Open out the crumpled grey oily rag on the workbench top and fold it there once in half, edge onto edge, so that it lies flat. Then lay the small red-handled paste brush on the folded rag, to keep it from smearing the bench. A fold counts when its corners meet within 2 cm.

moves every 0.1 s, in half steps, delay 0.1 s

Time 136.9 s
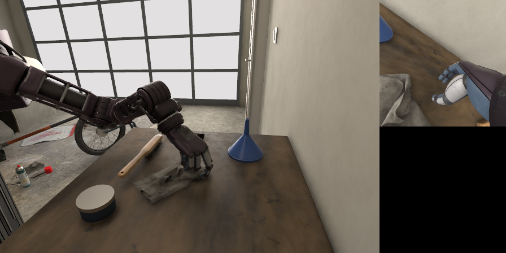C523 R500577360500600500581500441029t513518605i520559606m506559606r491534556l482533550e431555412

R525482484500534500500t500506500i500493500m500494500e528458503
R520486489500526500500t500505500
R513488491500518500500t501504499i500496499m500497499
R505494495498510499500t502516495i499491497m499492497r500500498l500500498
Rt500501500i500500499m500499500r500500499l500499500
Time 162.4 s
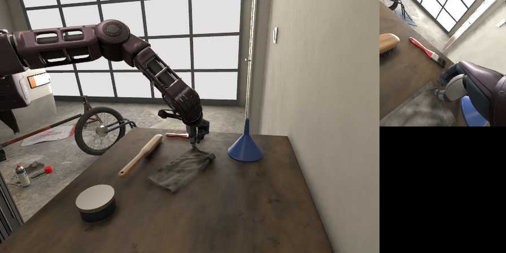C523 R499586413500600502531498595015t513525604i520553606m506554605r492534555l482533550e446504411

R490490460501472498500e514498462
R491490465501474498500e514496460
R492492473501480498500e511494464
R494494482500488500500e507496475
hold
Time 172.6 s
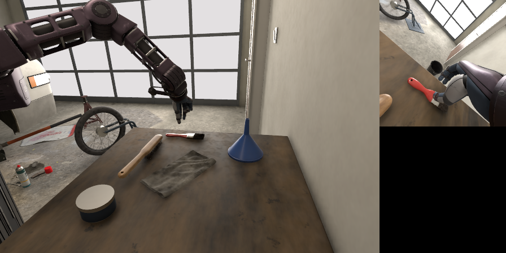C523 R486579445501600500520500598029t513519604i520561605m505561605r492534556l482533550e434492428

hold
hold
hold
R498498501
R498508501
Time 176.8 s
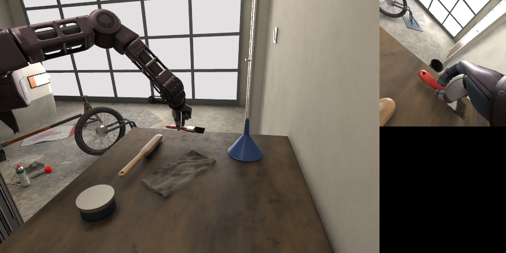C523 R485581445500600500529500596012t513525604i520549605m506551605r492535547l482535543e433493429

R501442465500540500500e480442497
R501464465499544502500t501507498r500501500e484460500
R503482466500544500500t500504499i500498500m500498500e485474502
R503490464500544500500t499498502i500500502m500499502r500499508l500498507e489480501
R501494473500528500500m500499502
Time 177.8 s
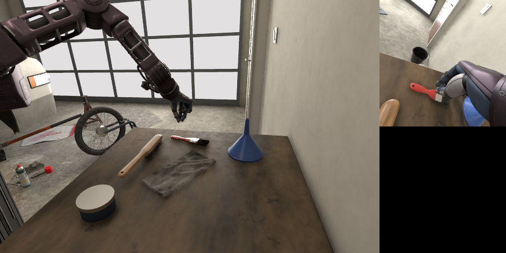C523 R486573435500600500564501577000t512533604i520543606m506542605r491534555l482533550e429482429

R498502501500498500500t500503500
R501510502500492500500t500496501i501506501m500506501
R505524505500484500500t500487500i502514500m501514500
R511540507500474500500t500483500i501518501m500518500
R512550509501468498500t500486499i499515499
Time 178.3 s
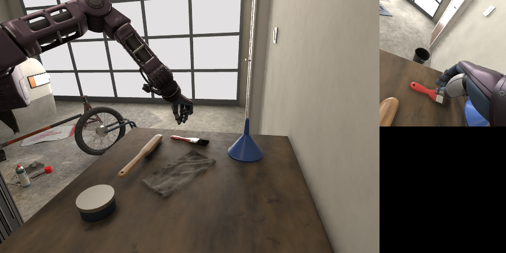C523 R488578436499600500555501584023t512522605i521557606m506558605r491534555l482533550e432487428

R511550507501468498500i499508499
R507546506501476498500
R503546505
R499548504500496500500
R498542501
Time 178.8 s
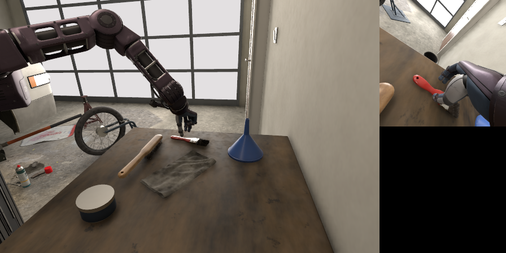C523 R490589437500600500543500590033t512517604i520562605m506562605r491534555l482533550e437499426

R498532499
R498516499
hold
hold
Rt500506500i500495500m500495500
hold
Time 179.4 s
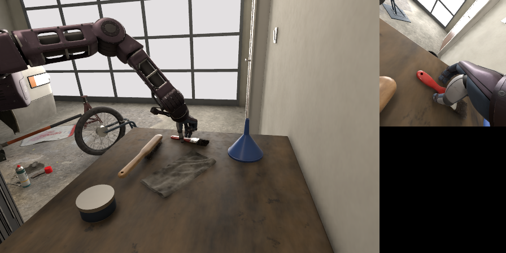C523 R490593437500600500543500590033t512517604i520562605m506562605r491534555l482533550e438502425

Ri500495500m500495500
Rt500504500i500495500m500495500
R498502501t500504500i500495500m500495500
Rt500504500i500495500m500495500
Rt500505500i500495500m500495500
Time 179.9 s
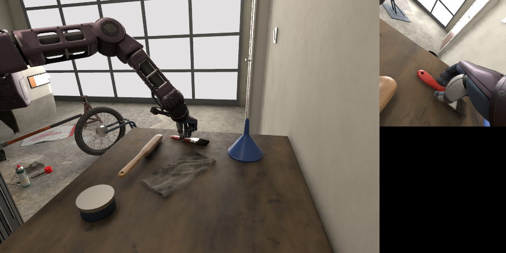C523 R490593437500600500543500590019t512522605i520554605m506553605r491534555l482533550e438502425

R498500501t500506500i500495500m500497500
Rt500501500i500495500m500500499
Ri500494500m500500499
Rt501508498i499498499m499496499
Rt501515496i498496498m499493498r500500498l501500498
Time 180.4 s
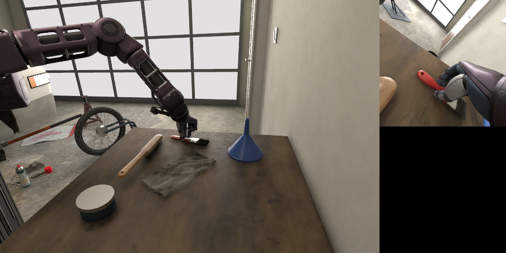C523 R490593437500600500543500590015t512522605i521548606m506552605r491534555l482533550e438502426

Rt502520494i498495497m499492497
Ri499494497r500500498
Ri499493497m500492496r500500498l501500498
Rt501517495r500500498
Rm500492497r500500498l500500498
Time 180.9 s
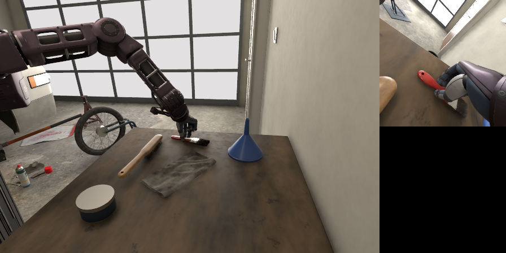C523 R490593437500600500543500590012t513525605i520549605m505551605r492534552l483533547e438502426

hold
Rr500500498l500500498
R498498501
R498494501
R498486501m499491496r500501498l500501499
R498480499e502482494
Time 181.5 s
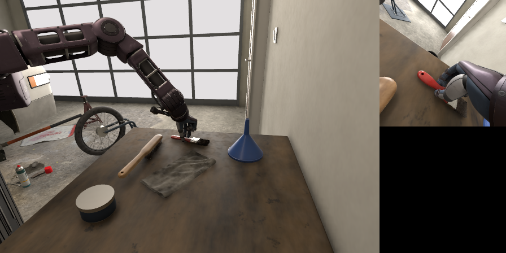C523 R490593437500600500543500590012t512525605i520549605m506551605r492534549l482533544e437501426

R498476499
R499470496502504499500
R498466493502508501500i499494498r500501499l500501499
R498464493500512500500
R498468493500512500500
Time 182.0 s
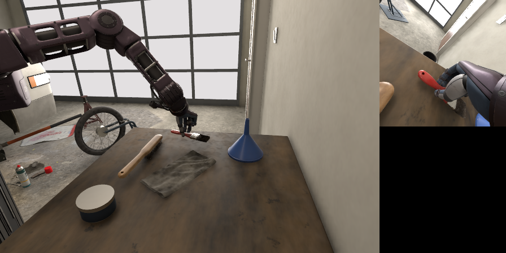C523 R490586436500600500547500589012t512526605i520549605m505551605r492535548l482535543e436495425

R497478495e497478497
Rt500513496i499495499m500492497r500501499
R498496499t500512497i499496499m500493497
hold
hold
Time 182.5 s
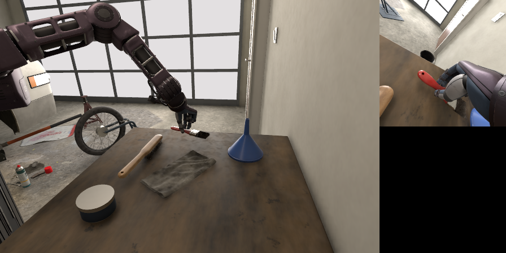C523 R490583435500600501549499587012t512525605i520549605m506551605r492536547l482535543e436492425

Rt500512496
hold
R497498497500506500500
R498498491500512500500
R498498485500522500500
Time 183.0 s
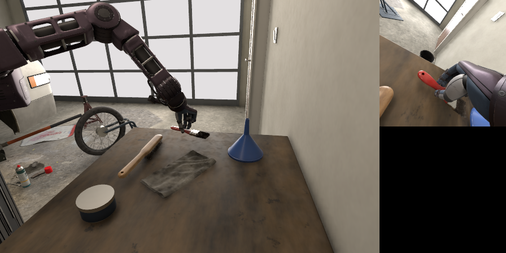C523 R490583434500600501554499584012t512525605i519549605m506551605r492536547l482535543e436492425

R498498477500530500500
R499496471500536500500
R500496469498540499500
R500496469498542499500
R498498468498542499500
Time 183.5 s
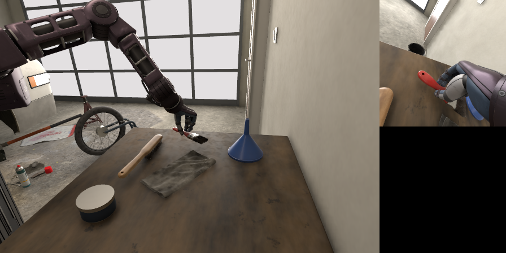C523 R490583428500600500574500567012t512525605i519549605m506551605r492536547l482535543e434490427

R498498467500542500500e493490502
R499498465500544500500e496492501
R501498465500544500500e495494503
R500496467498542499500e492492506
R498496468498542499500e492496508
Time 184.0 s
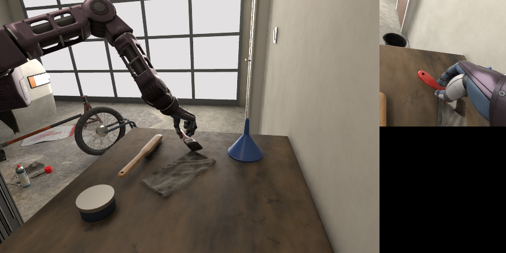C523 R491583420500600500593500537012t512525605i519549605m506551605r492536547l482535543e432488428

R498498468500542500500e492496508
R498498467500544500500m499492496e495498505
R501500465500544500500e497498503
R499498463498544499500e500500500
R500500461498542499500
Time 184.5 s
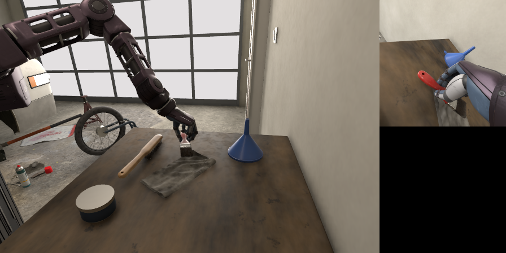C523 R491583412500600500600500502012t512525605i519549605m505551605r492536547l482535543e431487429

R500500461498542499500
R500500459500542500500
R500500459500542500500
R498500458500542500500
R498500460498542499500
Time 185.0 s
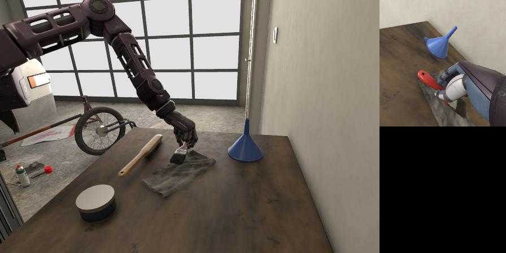C523 R492583402500600500595501468012t512525605i519549605m505551605r492536547l482535543e432488428

R498502460498544499500
R499502463498542499500
R500502467501542498500
R499506471501534498500
R498512475500526500500
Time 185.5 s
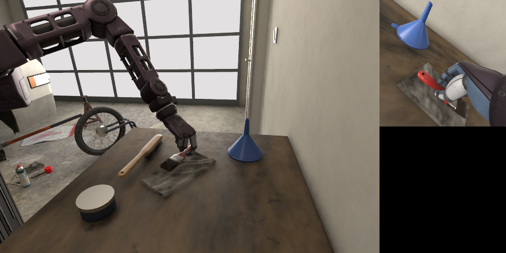C523 R492584393500600500578500438012t512525605i519549605m505551605r492536547l482535543e434489426

R499522481500516500500
R499532489
R499534498
R498530499
R498518501
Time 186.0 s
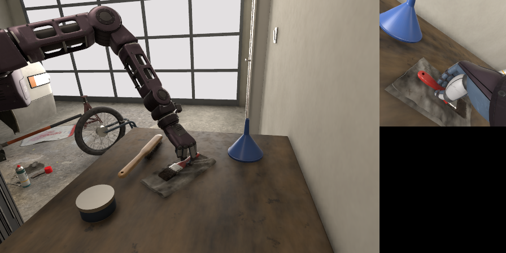C523 R492591391500600500574500433012t512525605i519549605m505551605r492536547l482535543e436496426

hold
hold
hold
Rt500508498i500498499m500495498
R498500501t500502500i500499500m500499500
Rt500498500i500502500m500501500
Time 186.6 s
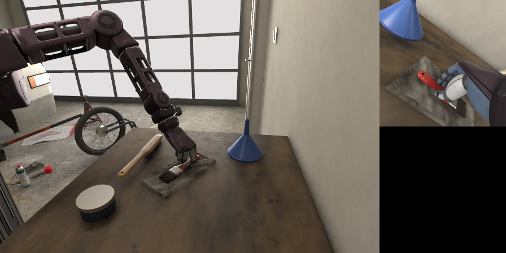C523 R492592391500600500574500433013t512524605i520549605m505551605r492536547l482535543e436497426

Rt500497500i500504500m500503500
Rt500494500i500509500m500507500r500500501l500500501
Rt501494500i500509500m500508500r500499504
Rt501497500r500499503l501498504
Rm500502500r500498505l500499503
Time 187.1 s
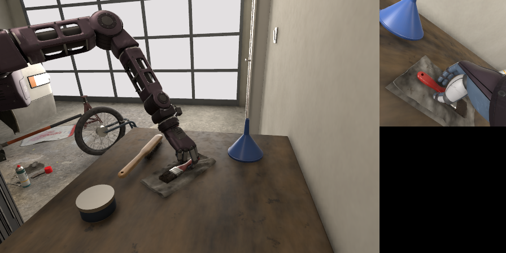C523 R492592391500600500574500433029t512518605i520559605m505560605r492535550l482534545e436497426

Rr500500503l501498503
Rr500501503l501499502
Rr500500502l501499502
hold
Rl500500501
Rr500499501l500500501
R498494499
R498478499
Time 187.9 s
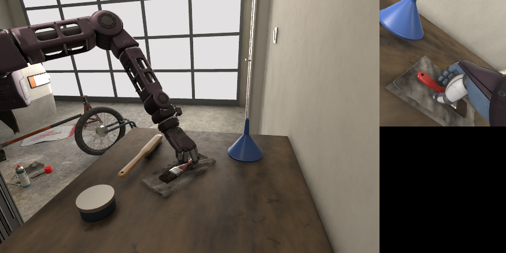C523 R492592391500600500574500433029t512518605i520560605m505560605r492534555l482532549e436497426

R498460499r500500501l500501501
R497442497
R497436489
R499436471500498500500
R503442449500494500500
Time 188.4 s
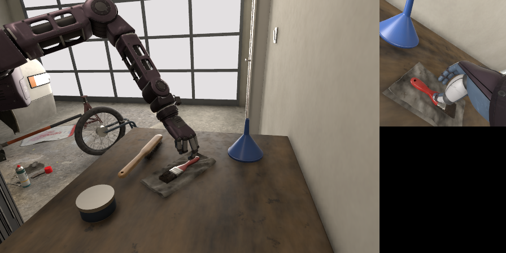C523 R492580388500600500574500433029t512518605i520560605m505560605r492534556l482533550e435486423

R507452423500492500500
R507458403498490501500
R507460394498490499500
R507458392500490500500
R508458390500490500500
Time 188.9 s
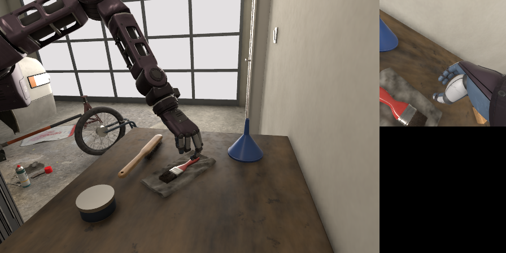C523 R495570366500600500579500439029t512518605i520560605m505560605r492534556l482533550e439476405

R508460390500490500500
R506462396498490499500
R507466409500492500500
R505474433500494500500
R503482455
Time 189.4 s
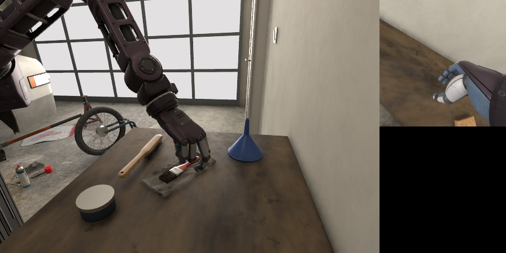C523 R497562343499600500583501445029t512518605i520560605m505560605r492534556l482533550e439468379

R499490479498498499500
hold
hold
hold
hold
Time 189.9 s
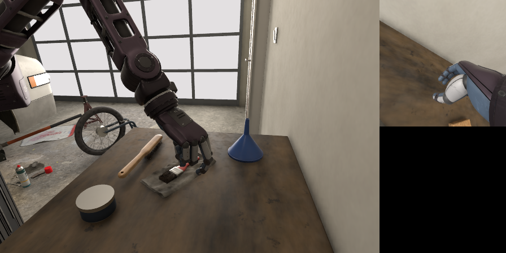C523 R497561341499600499584500445029t512518605i520560605m505560605r492534556l482533550e439467376

hold
hold
hold
hold
hold
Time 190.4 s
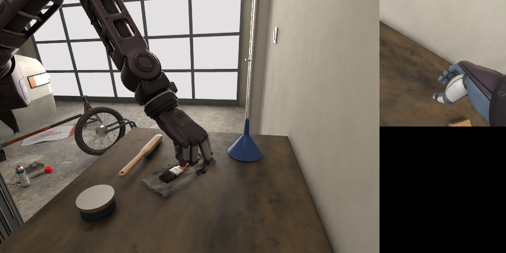C523 R497561341499600500584500445029t512518605i520560605m505560605r492534556l482533550e439467376

hold
hold
hold
hold
hold
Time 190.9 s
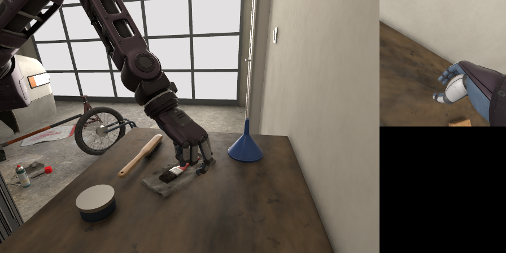C523 R497561341499600500584500445029t512518605i520560605m505560605r492534556l482533550e439467376

done
